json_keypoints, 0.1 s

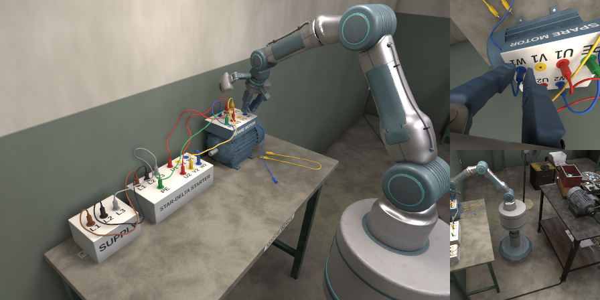R 709 24 230, 38 -4 -92, 22 97 5, 19. Base. Camera -196 765 731, 70 -50 -52, -56 -83 4
{"arm": {"points": [663.2, 29.1, 341.2, 704.3, 5.3, 229.3, 712.8, 43.2, 231.2]}, "base": [0.0, 0.0, 0.000]}

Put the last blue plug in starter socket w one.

{"arm": {"points": [656.7, 30.0, 368.3, 697.7, 6.2, 256.4, 706.2, 44.1, 258.2]}, "base": [-0.1, 0.0, 0.001]}
